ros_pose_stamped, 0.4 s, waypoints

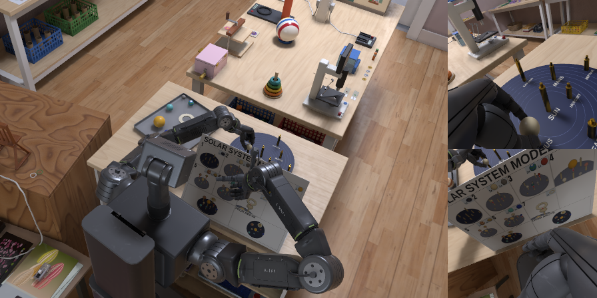R 270 -86 331, -30 83 -47, 54 -26 -80, 81, tips 13 -10 103, 18 89 104, 3 90 105, -11 90 102, -24 88 86. L 671 55 72, -9 -36 -93, -97 26 -1, 11, tips 13 -23 105, 13 -56 106, 6 -37 56, -8 -35 50, -18 -35 45. Base. Camera -494 -497 1444, 58 33 -74, 58 -81 10
right_pose: {position: {x: 0.2704, y: -0.0860, z: 0.3314}, orientation: {x: -0.793, y: -0.328, z: -0.023, w: 0.513}}
right_gripper: {position: 0.0806}
right_thumb: {thumb_x: 0.0125, thumb_y: -0.0104, thumb_z: 0.1033}
right_index: {index_x: 0.0177, index_y: 0.0891, index_z: 0.1042}
right_middle: {middle_x: 0.0033, middle_y: 0.0897, middle_z: 0.1053}
right_ring: {ring_x: -0.0105, ring_y: 0.0900, ring_z: 0.1021}
right_little: {little_x: -0.0236, little_y: 0.0879, little_z: 0.0857}
left_pose: {position: {x: 0.6713, y: 0.0550, z: 0.0723}, orientation: {x: 0.598, y: -0.779, z: 0.117, w: 0.148}}
left_gripper: {position: 0.0107}
left_thumb: {thumb_x: 0.0128, thumb_y: -0.0233, thumb_z: 0.1051}
left_index: {index_x: 0.0126, index_y: -0.0563, index_z: 0.1058}
left_middle: {middle_x: 0.0058, middle_y: -0.0368, middle_z: 0.0558}
left_ring: {ring_x: -0.0079, ring_y: -0.0351, ring_z: 0.0500}
left_little: {little_x: -0.0179, little_y: -0.0345, little_z: 0.0455}
base: {forward: 0.0000, left: 0.0000, turn_left: 0.000}

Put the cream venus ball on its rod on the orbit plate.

right_pose: {position: {x: 0.2705, y: -0.0861, z: 0.3314}, orientation: {x: -0.793, y: -0.328, z: -0.023, w: 0.513}}
right_thumb: {thumb_x: 0.0125, thumb_y: -0.0103, thumb_z: 0.1033}
right_index: {index_x: 0.0178, index_y: 0.0890, index_z: 0.1043}
right_middle: {middle_x: 0.0033, middle_y: 0.0896, middle_z: 0.1053}
right_ring: {ring_x: -0.0106, ring_y: 0.0899, ring_z: 0.1022}
right_little: {little_x: -0.0237, little_y: 0.0878, little_z: 0.0858}
left_pose: {position: {x: 0.6713, y: 0.0550, z: 0.0725}, orientation: {x: 0.598, y: -0.779, z: 0.117, w: 0.148}}
left_thumb: {thumb_x: 0.0128, thumb_y: -0.0221, thumb_z: 0.1052}
left_index: {index_x: 0.0124, index_y: -0.0575, index_z: 0.1059}
left_middle: {middle_x: 0.0058, middle_y: -0.0368, middle_z: 0.0557}
left_ring: {ring_x: -0.0080, ring_y: -0.0352, ring_z: 0.0498}
left_little: {little_x: -0.0177, little_y: -0.0346, little_z: 0.0455}
